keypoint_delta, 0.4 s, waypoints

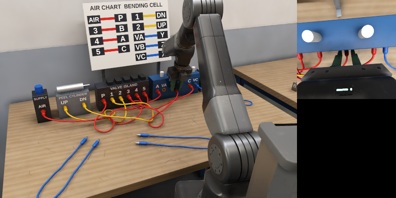R 143 575 1180, -10 97 24, 92 0 40, 28. Base. Camera 642, 1 48 88, 100 -2 0

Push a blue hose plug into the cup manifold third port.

R503440454494500489487500502 B500500500
